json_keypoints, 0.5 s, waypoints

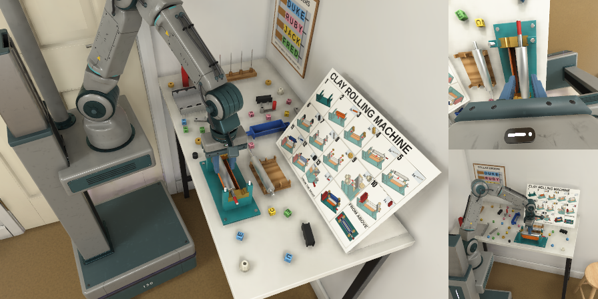R 303 -388 102, 0 0 -100, -99 14 0, 33. Camera 24 -932 796, 32 62 -72, 89 -46 0
{"arm": {"points": [302.9, -387.7, 221.7, 329.3, -391.4, 101.7, 276.7, -383.7, 101.7]}}

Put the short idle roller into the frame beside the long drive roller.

{"arm": {"points": [360.2, -396.0, 240.7, 389.6, -400.1, 120.7, 331.1, -391.6, 120.7]}}
